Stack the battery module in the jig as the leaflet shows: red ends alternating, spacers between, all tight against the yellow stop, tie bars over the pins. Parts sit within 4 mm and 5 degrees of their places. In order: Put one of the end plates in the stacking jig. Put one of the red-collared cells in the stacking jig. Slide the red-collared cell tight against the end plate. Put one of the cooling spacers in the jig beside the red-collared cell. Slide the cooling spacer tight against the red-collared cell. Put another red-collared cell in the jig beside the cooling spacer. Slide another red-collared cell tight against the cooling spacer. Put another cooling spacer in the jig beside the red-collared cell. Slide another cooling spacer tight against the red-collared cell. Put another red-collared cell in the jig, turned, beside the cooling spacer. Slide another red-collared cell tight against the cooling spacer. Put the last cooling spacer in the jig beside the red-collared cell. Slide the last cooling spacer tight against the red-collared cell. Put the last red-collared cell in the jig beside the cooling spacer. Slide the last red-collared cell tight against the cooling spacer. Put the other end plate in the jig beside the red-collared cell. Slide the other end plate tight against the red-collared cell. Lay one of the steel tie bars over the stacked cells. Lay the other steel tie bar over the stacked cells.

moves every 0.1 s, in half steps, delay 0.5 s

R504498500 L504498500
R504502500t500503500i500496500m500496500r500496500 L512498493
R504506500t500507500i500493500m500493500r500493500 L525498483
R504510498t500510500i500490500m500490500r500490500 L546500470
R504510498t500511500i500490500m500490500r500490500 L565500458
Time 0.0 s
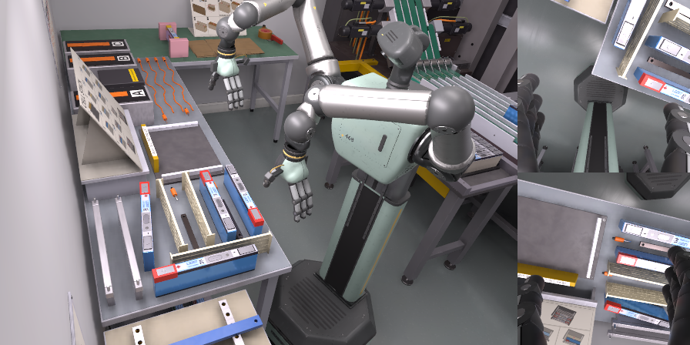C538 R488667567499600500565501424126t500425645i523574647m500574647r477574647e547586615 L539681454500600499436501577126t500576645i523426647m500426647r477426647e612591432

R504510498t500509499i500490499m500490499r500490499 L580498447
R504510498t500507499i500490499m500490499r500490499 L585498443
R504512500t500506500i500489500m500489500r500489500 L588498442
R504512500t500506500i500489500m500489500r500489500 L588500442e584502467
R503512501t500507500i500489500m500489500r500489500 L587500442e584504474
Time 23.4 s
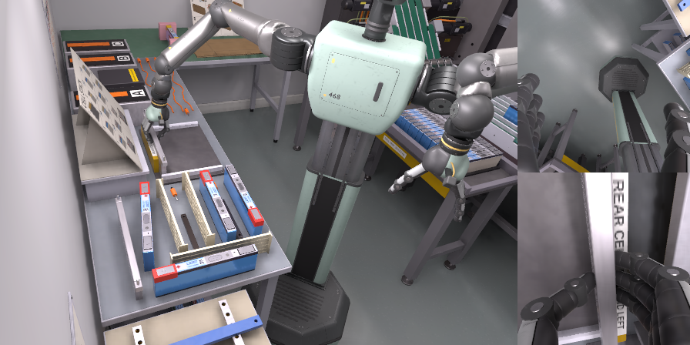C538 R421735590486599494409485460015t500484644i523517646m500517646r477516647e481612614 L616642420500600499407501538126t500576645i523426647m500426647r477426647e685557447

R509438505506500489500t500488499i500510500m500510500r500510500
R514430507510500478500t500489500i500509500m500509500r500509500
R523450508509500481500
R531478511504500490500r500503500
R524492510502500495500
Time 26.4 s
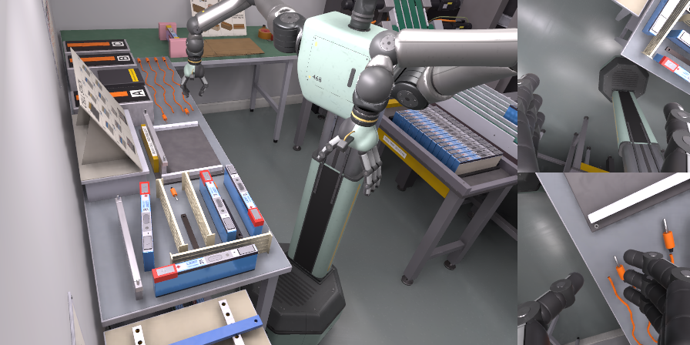C538 R451720666500600500400500493042t500469645i523529646m500529646r477529647e510604668 L570643440500600499426501567126t500576645i523426647m500426647r477426647e645557443

R508498482500488500500
R516498461500474500500
R526498433500456500500
R534498410499442503500
R539498391498432501500
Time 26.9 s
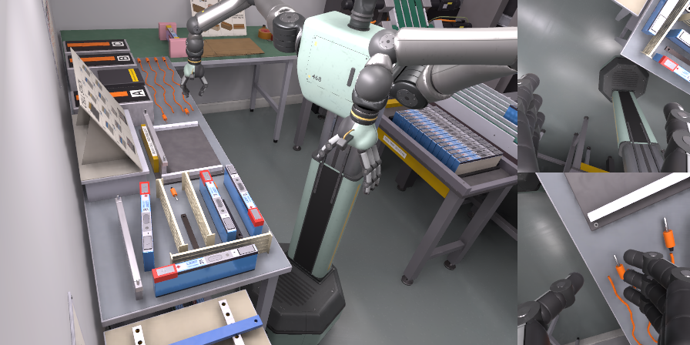C538 R451720667500600500400500493042t500469645i523529646m500529646r477529647e510604668 L571642441500600499426501567126t500576645i523426647m500426647r477426647e645557443

R541496385500426500500e484496494
R539498384498424501500
R540498384498424501500
R541498385498426501500
R543498385498424501500
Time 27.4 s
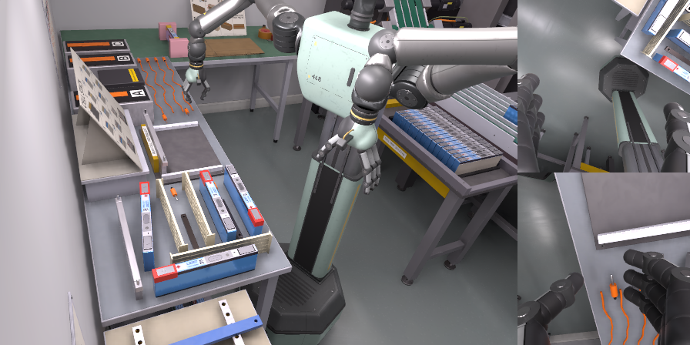C538 R456720650500600500410500457042t500469645i523529646m500529646r477529647e510600668 L571642441500600499426501567126t500576645i523426647m500426647r477426647e645557443

R543498385500424500500e438528470
R543498385500426500500
R542496383497426499500
R543498385497426499500
R542498387500426500500
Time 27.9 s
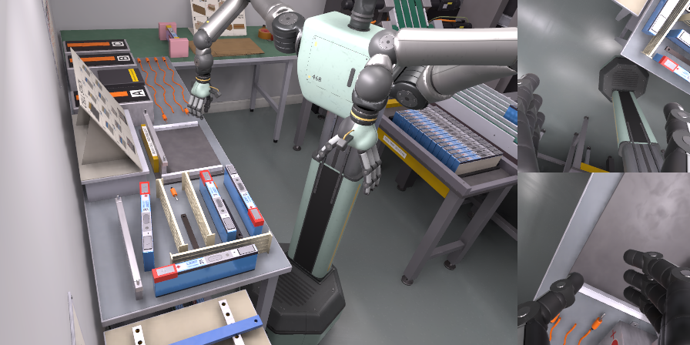C538 R466720618499600499460499408042t500469645i523529646m500529646r477529647e500601663 L570642441500600499426501567126t500576645i523426647m500426647r477426647e645557443

R544498387500426500500
R546498388498424501500
R551498388498424501500
R559498391500424500500e431550360
R564498393500424500500e442542349
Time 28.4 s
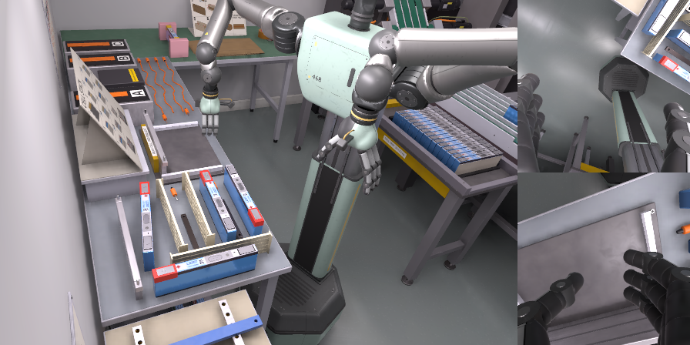C538 R477720586500600499530498405042t500469645i523529646m500529646r477529647e478612648 L571642441500600499426501567126t500576645i523426647m500426647r477426647e645557443

R566498397500426500500e454524342
R573498400499426498500e467496325
R574498402500426500500e481470313
R572498403500426500500e503464315
R567506411500432500500e519484347
